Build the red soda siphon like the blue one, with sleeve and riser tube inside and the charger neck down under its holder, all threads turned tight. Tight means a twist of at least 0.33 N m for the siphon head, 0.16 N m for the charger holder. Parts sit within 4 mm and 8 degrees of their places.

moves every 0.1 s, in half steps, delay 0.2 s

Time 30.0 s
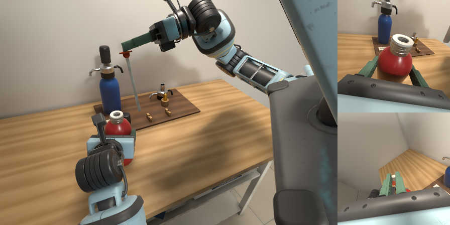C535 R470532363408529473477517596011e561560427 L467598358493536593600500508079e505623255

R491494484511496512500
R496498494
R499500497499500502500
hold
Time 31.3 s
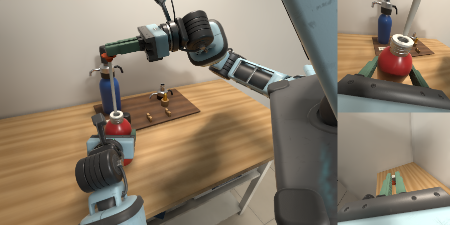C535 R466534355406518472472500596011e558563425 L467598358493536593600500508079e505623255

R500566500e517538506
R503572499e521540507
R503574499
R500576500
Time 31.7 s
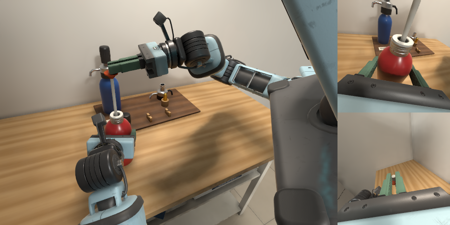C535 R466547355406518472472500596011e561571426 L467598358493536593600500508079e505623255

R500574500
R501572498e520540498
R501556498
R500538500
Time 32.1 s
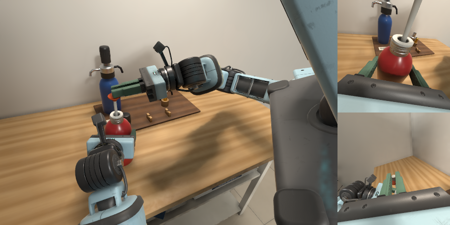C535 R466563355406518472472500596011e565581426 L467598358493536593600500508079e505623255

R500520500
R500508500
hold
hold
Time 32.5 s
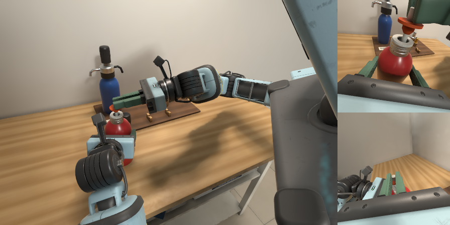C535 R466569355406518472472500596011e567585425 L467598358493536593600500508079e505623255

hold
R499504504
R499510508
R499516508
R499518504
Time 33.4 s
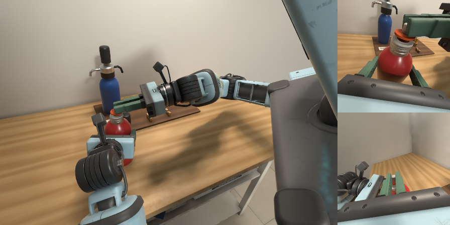C535 R466574357406518472472500596011e569588425 L467598358493536593600500508079e505623254

R500502500
hold
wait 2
R500500500500500500514
hold
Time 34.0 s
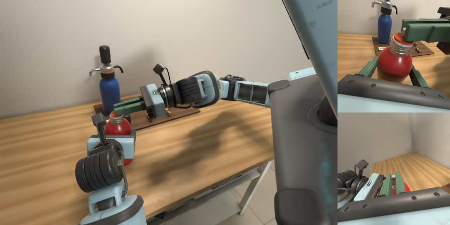C535 R466575357406518472472500596011e569588425 L467598358493536593600500508079e505623255

hold
hold
R508498503
R519496506
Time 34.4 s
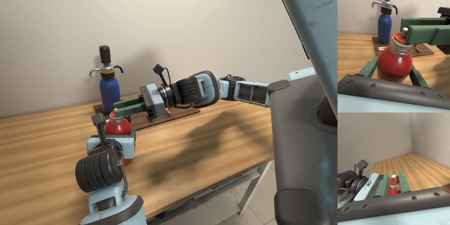C535 R466575357406518472472500596025e569588425 L467598358493536593600500508079e505623255

R530496523506498496519
R539498547515496488500e550444538
R536504569527494482500e559420543
R527512589536492476500e559414537
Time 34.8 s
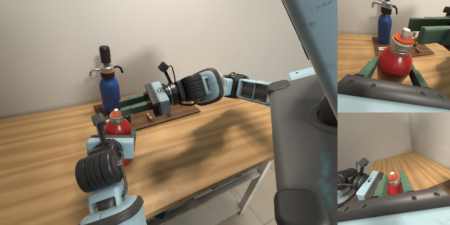C535 R472574362407523472471497596044e576583430 L467598358493536593600500508079e505623255

R519516601539490471500
R517516605540486469500
R520518604541482467500
R522520603539480467500
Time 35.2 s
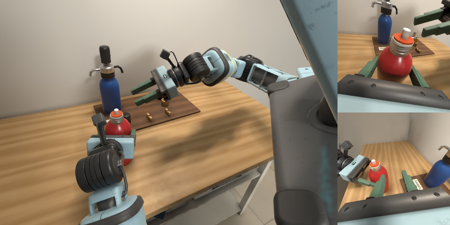C535 R477577383416549476461477589044e587566436 L467598358493536593600500508079e505623255

R525522601537478466500
R527524602536476468500
R527526602534474467500
R527528602533474465500e480482497
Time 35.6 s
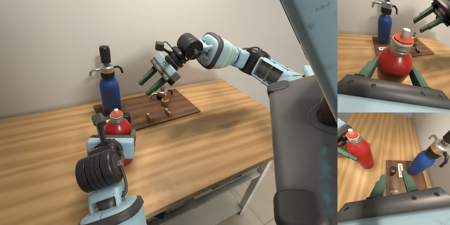C535 R482581405435573480440467573044e590561437 L467598358493536593600500508079e505623255

R527528600531472464500e474480495
R529528601529472463500
R529532601525470462500
R529536601524468462500
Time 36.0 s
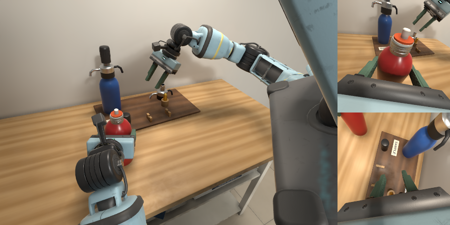C535 R489587427460591488419472551044e585558436 L467598358493536593600499508079e505623255

R528536598521468463500
R527536596520470465500
R522532577517474470500
R516520552511482479500
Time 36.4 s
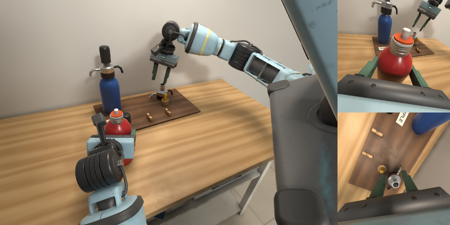C535 R495594448489599495404491528044e575557433 L467598358493536593600500508079e505623255

R507512528506490487500
R502506513
R500502506
hold
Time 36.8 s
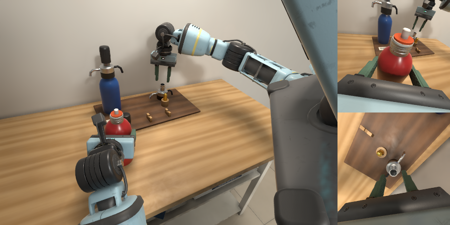C535 R497597455500600499402500519044e570556431 L467598358493536593600500508079e505623255

hold
hold
R501514498
R503528499
R503536499
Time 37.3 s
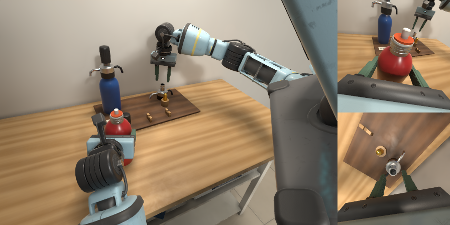C535 R497598455500600500402500519044e570556431 L467598358493536593600500508079e505623255

R503538499
R501534498
R501526498
R500516500
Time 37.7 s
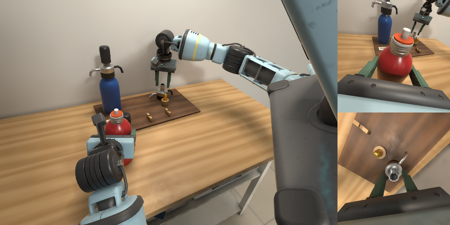C535 R498606455500600500402500519044e571560432 L467598358493536593600500508079e505623255

hold
R500502500
R500500500500500500474
R500500500
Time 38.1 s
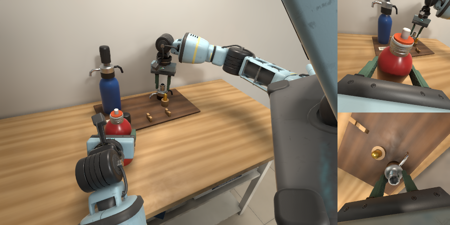C535 R498608455500600500402500519044e571561432 L467598358493536593600500508079e505623255

hold
hold
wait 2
R500486500500500500490
R499470497
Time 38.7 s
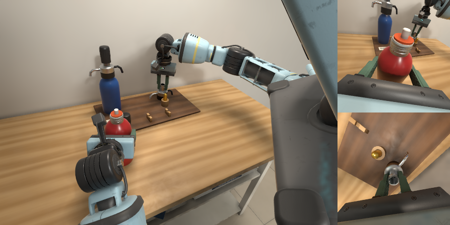C535 R498608455500600500402500519026e571561432 L467598358493536593600500508079e505623255

R496446488500498500500
R489430475
R482422460500498500500
R477424444500496500500e482460490
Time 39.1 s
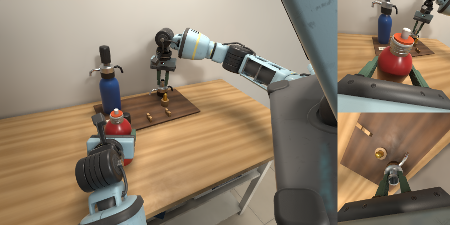C535 R497598452500600500402500518025e570557431 L467598358493536593600500508079e505623255

R474428432e479464487
R474432426500496500500
R472440421498496499500
R471446416498496499500e472460478
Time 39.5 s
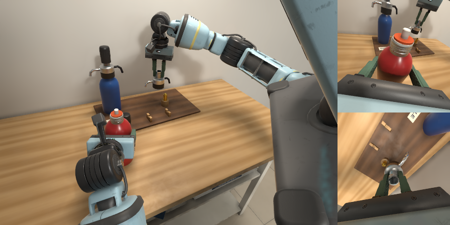C535 R492582439500600500401500515025e565550428 L467598358493536593600500508079e505623255

R470452414500496500500e477446475
R471456412500496500500e469456473
R471462410500496500500e466462470
R470468408498496499500e467462466
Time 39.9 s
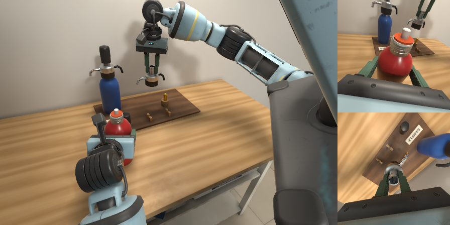C535 R486571420500600500401500512025e559541423 L467598358493536593600500508079e505623255

R471470406498496499500e464470463
R471470406500496500500e461476459
R471476406500496500500
R469476405499496502500
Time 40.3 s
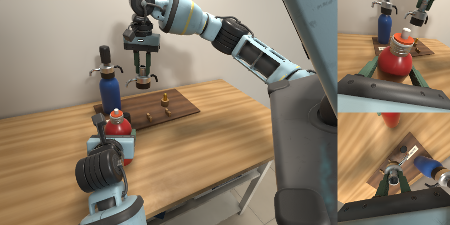C535 R479565400501600500400501509025e551534415 L467598358493536593600500508079e505623255

R469478405499494502500
R469480405500494500500
R469482409500496500500
R471482416500496500500
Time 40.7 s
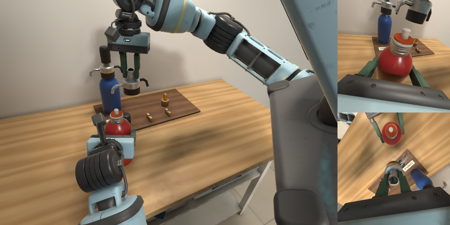C535 R473560379500600500400500506025e541530404 L467598358493536593600500508079e505623255

R481486439
R489490463500498500500
R495494484
hold
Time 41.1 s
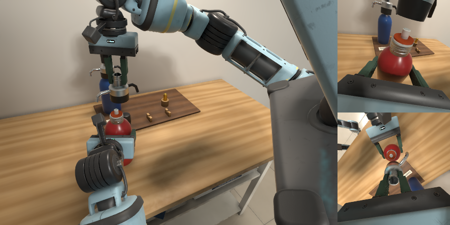C535 R468557365501600500400501504025e535528394 L467598358493536593600500508079e505623255

R498500499
hold
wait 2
R502502488
R501506477
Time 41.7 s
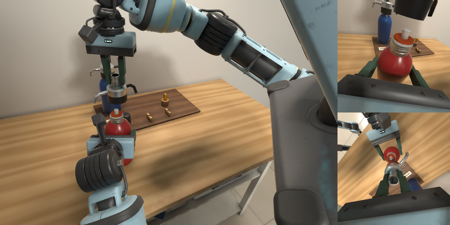C535 R468557365501600500400501503025e535528393 L467598358493536593600500508079e505623255

R501510466
R501512465
R501514473
R501516485
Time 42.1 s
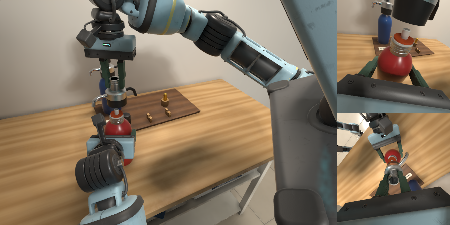C535 R468559359501600500400501503025e533529391 L467598358493536593600500508079e505623255

R500516494
R501516498
R500514500
R500512500
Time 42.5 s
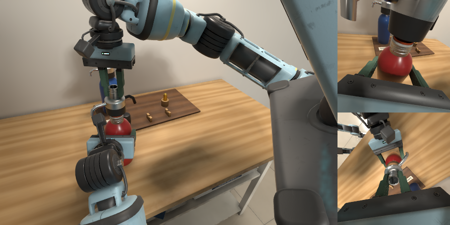C535 R468563356500600500400500503025e533531391 L467598358493536593600500508079e505623255

R500512500
R502514501e504498506
R502512501e504500506
R500508500
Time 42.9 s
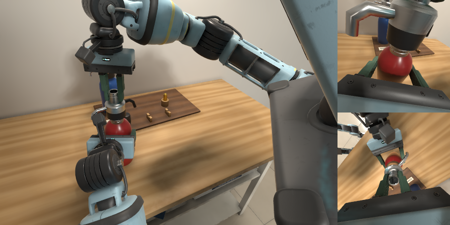C535 R468566356500600500400500503025e533532392 L467598358493536593600500508079e505623255

R500506500
hold
hold
R502506501500546500500
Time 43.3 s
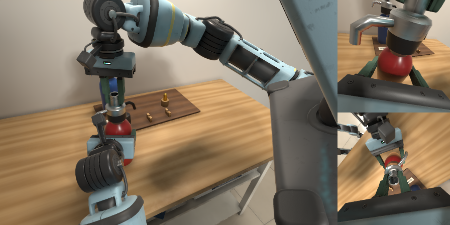C535 R468567356500600500400500504025e533532393 L467598358493536593600499508079e505623255

R502506501501592498500
R500506500501610498500
R500506500501612498500 L498498499
R500506500501612498500e505486497
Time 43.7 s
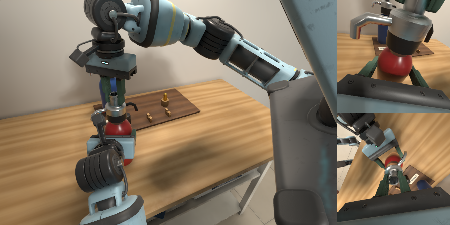C535 R468567356500600500411500545025e534531393 L467598358493536593600499508079e505623255

R502506501499612497500
R502506501499612497500
R500506500499614497500
R500506500499614497500
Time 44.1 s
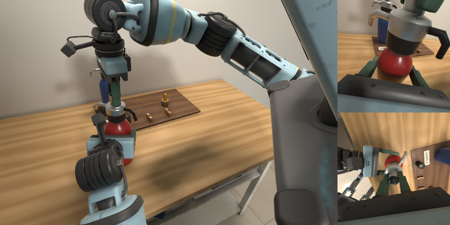C535 R468567357499600500472500596025e535528393 L467598358493536593600499508079e505623255

R500508500499612497500
R500508500499612497500
R500508500499614497500e504482493
R500508500499614497500e504482493
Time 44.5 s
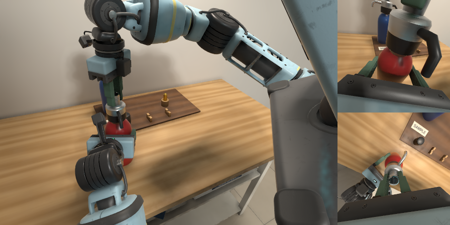C535 R468567357499600500552500585025e535526392 L467598358493536593600499508079e505623255

R502508501499612497500
R502508501499612497500
R502508501499612497500
R500508500501614498500
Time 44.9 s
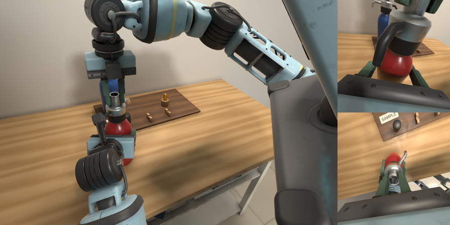C535 R468567356499600500598500519025e537522391 L467598358493536593600500508079e505623255

R500508500501608498500
R502508501501576498500
R502508501499542497512
R502508501499518497500
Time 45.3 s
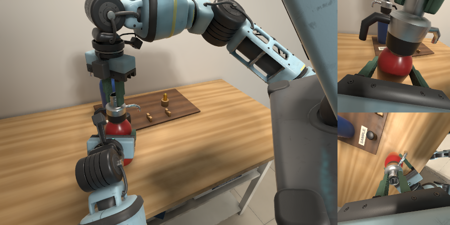C535 R468567356499600500583501444025e538519389 L467598358493536593600500508079e505623255

R500504500
hold
R500500500500492500500
R500500500500450500500
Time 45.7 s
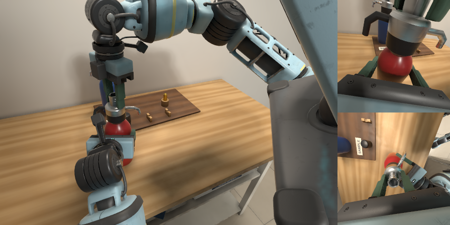C535 R468568357500600500575500434037e537520389 L467598358493536593600499508079e505623255

R500500500500406500500
R500500500499386502500e496510505
R500500500499382502500
R500498500499382502500
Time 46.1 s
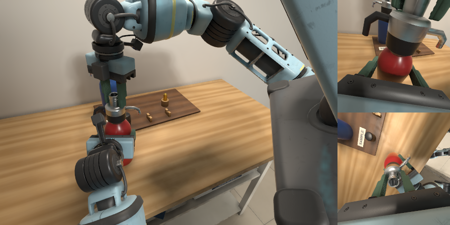C535 R468568357501600500597499475037e537522390 L467598358493536593600499508079e505623255

R500500500499380502500
R500500500499380502500
R500500500500382500500
R500500500500382500500
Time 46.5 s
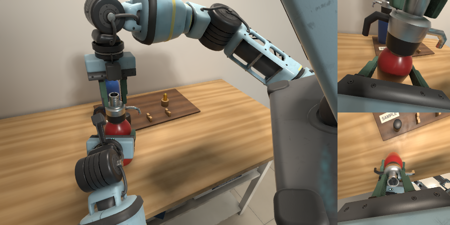C535 R468568357500600500581500559037e536525392 L467598358493536593600499508079e505623255

R501500498499382502500
R502500501499382502500
R502500501499380502500e497508503
R501500498500380500500
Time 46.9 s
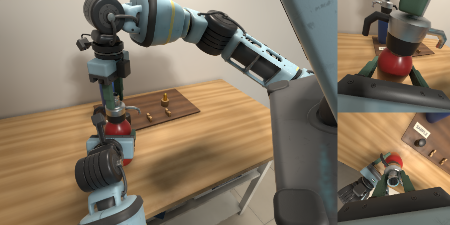C535 R468568357500600500506500600037e534529393 L467598358493536593600499508079e505623255

R501498498499382502500
R500500500499382502500
R500500500500382500500
R500500500500380500500
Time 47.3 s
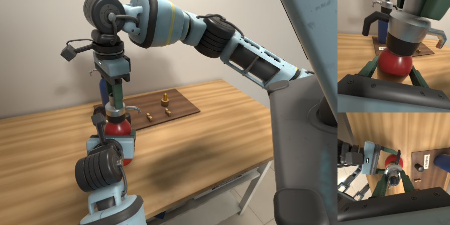C535 R468568356500600500426500568037e534531393 L467598358493536593600499508079e505623255

R500500500499380502500
R500500500499382502500e499506502
R500500500500382500500
R500498500500380500500
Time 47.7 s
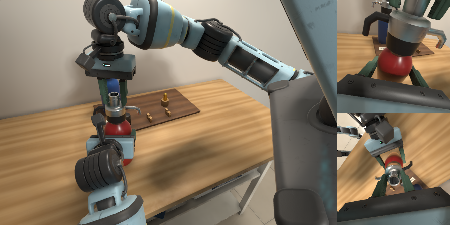C535 R468569357500600500401500485037e533534393 L467598358493536593600499508079e505623255

R500500500499380502500
R501500498499382502500
R502500501500382500500
R500500500500380500500
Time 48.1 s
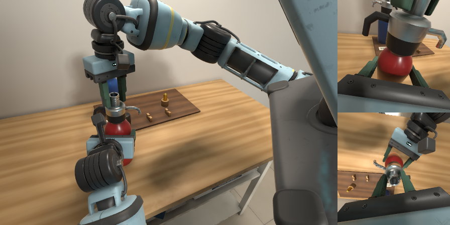C535 R468568357500600500449500414037e532536393 L467598358493536593600499508079e505623255

R500500500499388502481e498498499
R501500498499430502500
R500498500500474500500
hold
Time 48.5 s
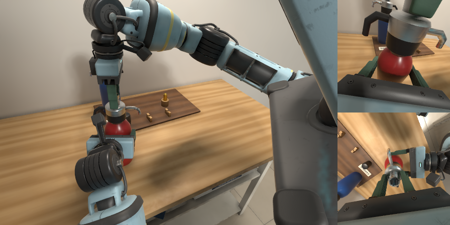C535 R468568357500600500528500404026e532536393 L467598358493536593600499508079e505623255

hold
hold
R503500499500550500490
R501500498500598500500e506488502
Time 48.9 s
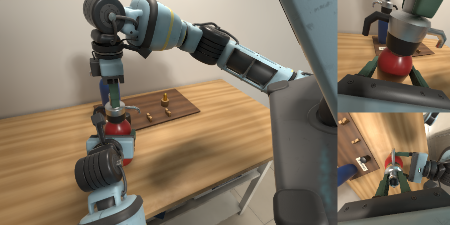C535 R468568357501600500532500405025e532536393 L467598358493536593600499508079e505623255

R500500500500616500500e508476501
R500500500501616498500
R500500500501616498500
R502500501501618498500
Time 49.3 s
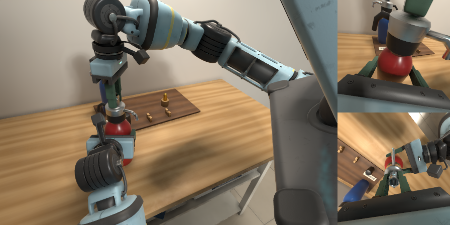C535 R468568356500600500466500406025e533533393 L467598358493536593600499508079e505623255

R502500501501618498500e508486501
R501500503501618498500
R501500503501616498500
R502502501501616498500
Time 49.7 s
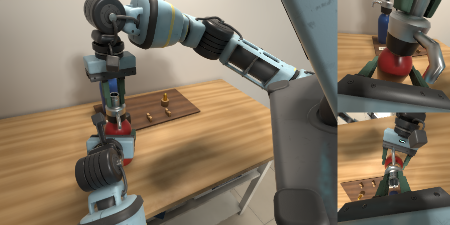C535 R468569356500600499406500466025e534531393 L467598358493536593600499508079e505623255

R502502501501618498500
R502502501501618496500e504482493
R502502501501616496500
R502502501501616498500
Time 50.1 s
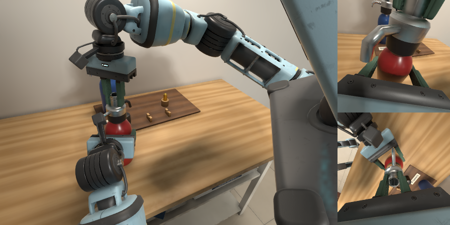C535 R468569356499600500413500550025e535528393 L467598358493536593600500508079e505623255

R502502501501612498500
R502502501501610498500
R502502501501610498500
R503502499501614498500
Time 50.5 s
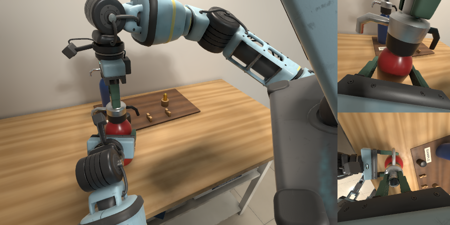C535 R468569357500600500480500598025e536525392 L467598358493536593600500508079e505623255

R503502499501616498500
R503502499501618496500
R503502499501616496500
R503502499501616498500
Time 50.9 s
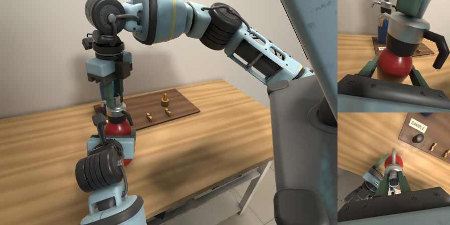C535 R468569357500600500561500579025e537522391 L467598358493536593600500508079e505623254

R503502499501616498500
R502502501501618498500
R502502501501618496500e505480485
R503502499501614496500
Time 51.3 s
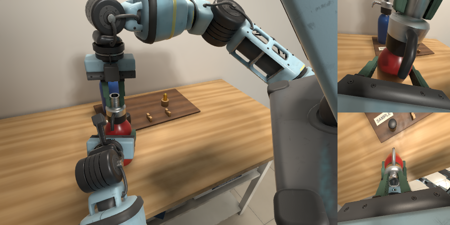C535 R468569357499600500600501505025e538519389 L467598358493536593600500508079e505623254

R503502499501584498500
R503502499501548498512
R502502501499522497500
hold
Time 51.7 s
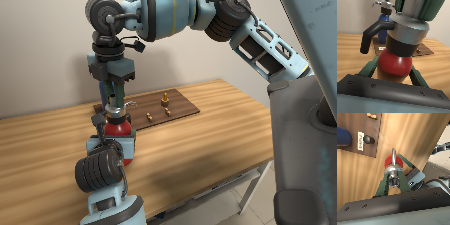C535 R468569356500600500579501438025e539516387 L467598358493536593600500508079e505623255

R499500502500500500500
R500500500500496500500
R500500500499460502500
R500500500499412502500
